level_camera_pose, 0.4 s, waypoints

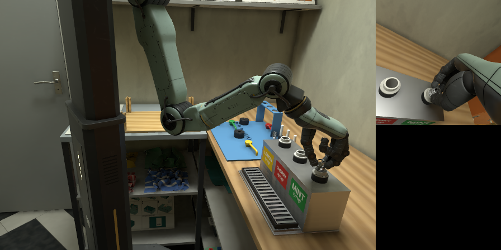R 371 339 617, 13 99 -1, 97 -13 -21, 13, tips 19 38 148, 31 69 150, 8 71 150, -13 51 68. Base. Camera 533, 1 37 93, 100 -3 0
R593585404513599499597487479013t500500500i500500500m500500500r500500500 B500500500

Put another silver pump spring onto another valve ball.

R594586404502600501598499479000t503513496i499493498m500494498
